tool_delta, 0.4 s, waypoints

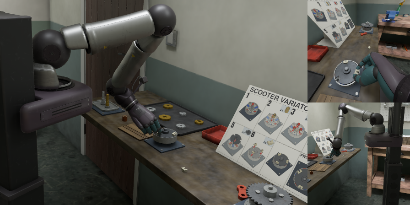R 50 559 1272, 47 82 31, 53 2 -85, 7, tips 17 30 124, 16 60 125, 7 45 63, -10 43 56, -22 42 51. Base. Camera 624, 2 33 94, 100 -7 0

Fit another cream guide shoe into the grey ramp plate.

R500500500500500500505t500496500i500504500r500500500l501499501
